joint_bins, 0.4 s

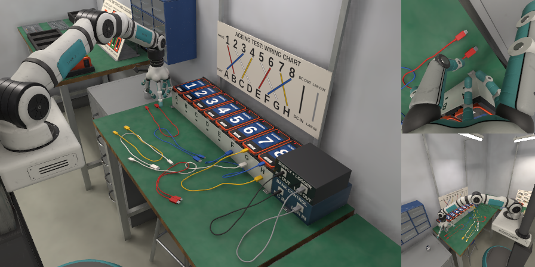R joints -36 69 52 1 58 40, 636 426 69, 0 2 -100, 100 -8 0, 32, tips 0 -24 146, 113 -37 129, 15 20 147, -14 20 146, -113 -37 129. Torso joints 737. Base. Camera 38 -933 861, 42 71 -57, 85 -52 -1

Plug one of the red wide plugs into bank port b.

123 145 101 126 142 122 52 128 128 128 128 128 128 128 128 128 128 128 128 128 128 128 128 128 128 128
